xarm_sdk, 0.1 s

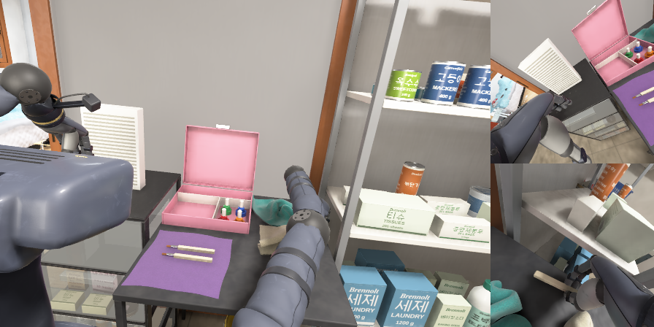R 687 -547 37, 14 -1 -99, -9 -100 0, 7, tips 14 35 125, 24 57 126, 6 58 125, -10 41 57, -21 40 52. L 482 147 287, 0 0 -100, -100 0 0, 96, tips 15 12 123, 21 -106 124, 4 -106 125, -13 -107 122, -28 -104 102. Base. Camera -154 -187 545, 94 -10 -33, -7 -99 9
right.set_servo_cartesian([686.8, -546.8, 36.6, -179.8, -8.1, -5.3])
right.set_gripper_position(63)
right.move_thumb(14.4, 35.3, 124.5)
right.move_index(23.8, 56.7, 125.9)
right.move_middle(5.9, 58.2, 124.8)
right.move_ring(-9.5, 41.4, 57.5)
right.move_little(-21.2, 40.1, 52.3)
left.set_servo_cartesian([482.3, 147.0, 287.3, 179.9, 0.0, -90.0])
left.set_gripper_position(850)
left.move_thumb(15.1, 12.0, 123.1)
left.move_index(21.1, -105.6, 124.2)
left.move_middle(4.0, -106.2, 125.3)
left.move_ring(-12.5, -106.9, 121.5)
left.move_little(-28.1, -104.4, 102.2)
base.move(0.0, 0.0, 0.0)

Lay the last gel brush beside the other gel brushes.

right.set_servo_cartesian([686.8, -546.9, 53.6, -179.8, -8.1, -5.3])
right.set_gripper_position(0)
right.move_thumb(16.7, 50.5, 119.1)
right.move_index(22.5, 48.6, 123.1)
right.move_middle(5.6, 52.0, 122.1)
right.move_ring(-10.1, 41.9, 56.5)
right.move_little(-21.0, 40.6, 51.9)
left.set_servo_cartesian([482.5, 146.8, 287.3, 179.9, 0.0, -90.0])
